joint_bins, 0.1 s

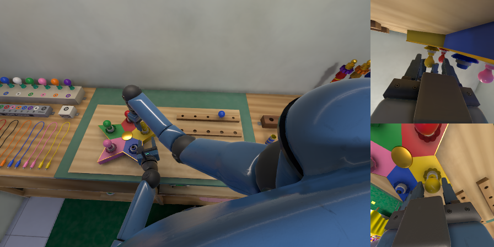R joints -14 35 67 0 -101 -14, 619 -76 893, 1 0 -100, 48 -88 0, 47. L joints -42 -2 86 115 30 72, 537 -56 862, 93 -21 -31, 22 97 0, 54. Torso joints 701. Base. Camera 93 -34 1617, 49 -27 -83, -48 -88 0

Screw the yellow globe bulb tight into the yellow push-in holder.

128 128 128 128 128 85 128 128 128 128 128 128 128 147 128 128 128 128
